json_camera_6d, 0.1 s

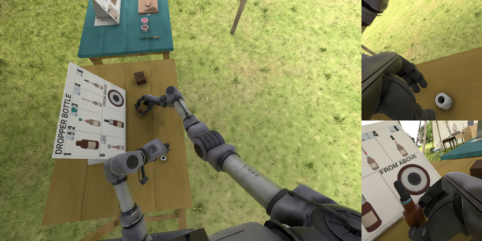R -228 -61 784, -71 64 28, -63 -77 15, 25, tips 15 24 125, 22 66 126, 5 63 125, -12 43 56, -28 40 51. L -96 163 676, -2 33 94, -80 56 -21, 38, tips 15 -21 124, 23 -73 125, 5 -73 125, -11 -40 66, -27 -38 60. Base. Camera 747, 0 -36 -93
{"right": {"position": [-0.228, -0.061, 0.784], "rotation": [-0.312, 0.071, -0.948, -0.626, -0.765, 0.149], "gripper": 0.025, "thumb": [0.015, 0.024, 0.125], "index": [0.022, 0.066, 0.126], "middle": [0.005, 0.063, 0.125], "ring": [-0.012, 0.043, 0.056], "little": [-0.028, 0.040, 0.051]}, "left": {"position": [-0.096, 0.163, 0.676], "rotation": [0.598, 0.759, -0.257, -0.801, 0.560, -0.210], "gripper": 0.038, "thumb": [0.015, -0.021, 0.124], "index": [0.023, -0.073, 0.125], "middle": [0.005, -0.073, 0.125], "ring": [-0.011, -0.040, 0.066], "little": [-0.027, -0.038, 0.060]}, "base": [0.000, 0.000, 0.000]}

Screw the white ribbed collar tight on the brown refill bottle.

{"right": {"position": [-0.228, -0.058, 0.785], "rotation": [-0.312, 0.073, -0.947, -0.626, -0.766, 0.148], "gripper": 0.011, "thumb": [0.018, 0.054, 0.115], "index": [0.020, 0.045, 0.119], "middle": [0.005, 0.053, 0.121], "ring": [-0.012, 0.043, 0.056], "little": [-0.027, 0.040, 0.051]}, "left": {"position": [-0.088, 0.180, 0.686], "rotation": [0.594, 0.752, -0.286, -0.805, 0.553, -0.215], "gripper": 0.038, "thumb": [0.015, -0.021, 0.125], "index": [0.023, -0.073, 0.125], "middle": [0.005, -0.074, 0.125], "ring": [-0.011, -0.039, 0.066], "little": [-0.027, -0.038, 0.060]}, "base": [0.000, 0.000, 0.000]}
